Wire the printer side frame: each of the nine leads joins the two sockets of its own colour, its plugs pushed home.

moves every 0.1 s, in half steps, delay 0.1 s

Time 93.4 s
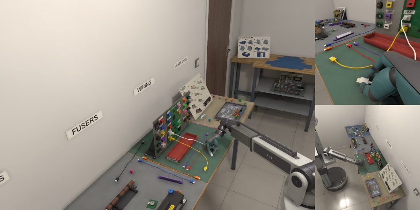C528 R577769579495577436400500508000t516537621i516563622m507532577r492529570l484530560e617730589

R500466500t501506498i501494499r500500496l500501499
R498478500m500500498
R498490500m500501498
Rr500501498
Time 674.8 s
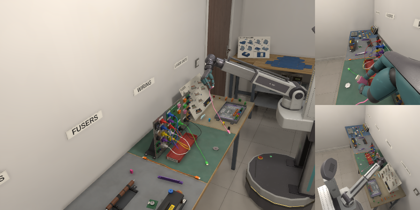C528 R587680657533577445415500448000t518533622i516560622m507532571r492529565l483531557e616654699

R497472505498504500500
R496466509498508500500
R494458513500514500500
R493450518500522500500
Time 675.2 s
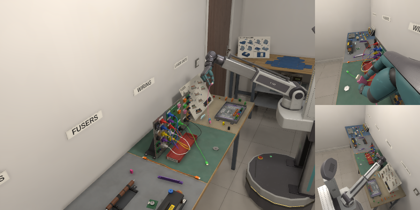C528 R586672658530577443411500454000t518533622i516560622m507532572r492529565l483531557e617647700

R495448527500528500500
R504456546500532500500t501509497i501494498
R516468564498534500500t501511496i501492498m500500499l501500501
R526482579498532500500t501512496i501489497r500500498l501500500
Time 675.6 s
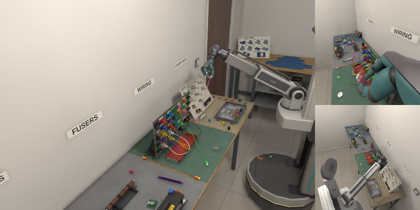C528 R587662667516576438403500476000t518534622i516560622m507532572r492529565l483531557e627639705

R532494586500530500500t501512496i502487497m500500498
R534498587500530500500t501513495i502485496
R534500587500530500500t501514495
R534500587502530500500t501515494
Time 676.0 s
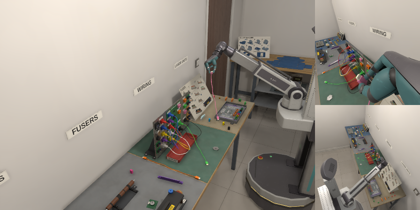C528 R593662685501576435400500499000t518533622i516559622m507532570r492529565l483531557e641639715

R534498587502532500500
R534498587500532500500
R534500585500530500500
R534500585502530500500
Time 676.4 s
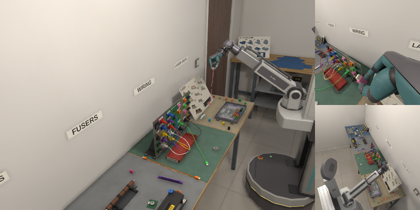C528 R601661703485576437402500522000t518534622i516559622m507532570r492529565l483531557e655640724

R534500585502530500500
R531500582500530498500
R530500576500528498500
R527500568500524500500
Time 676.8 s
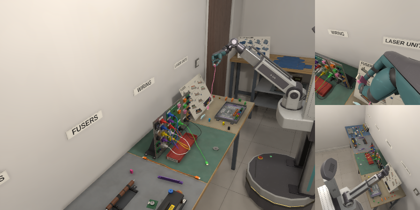C528 R607661719474576441409500541000t518534622i516559622m507532570r492529565l483531557e663640730

R521498561502522500500
R518498554502518500500t501513495i502489497
R516500544500514500500t501515494i502488496
R512502532500512498500t500510497i501493498
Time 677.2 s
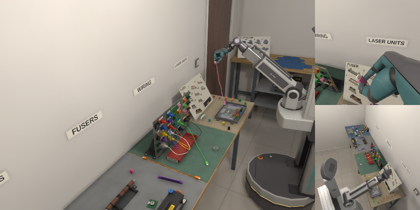C528 R612661733464576446417500555000t518534622i516560622m507532570r492529565l483531557e672640736

R506502523500510498500t500506498i500496499
R506500519500506500500i501495499m500500501l500500501
R505500515502504500500m500500502l500500502
R502500510i501493498r499500499
